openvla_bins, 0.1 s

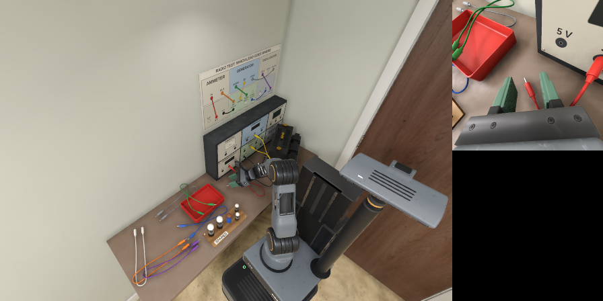R 33 179 1274, -85 36 40, 5 -68 73, 42. Base. Camera 1039, 1 -73 -68

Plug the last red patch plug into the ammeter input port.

128 130 129 128 128 128 67 128 128 128
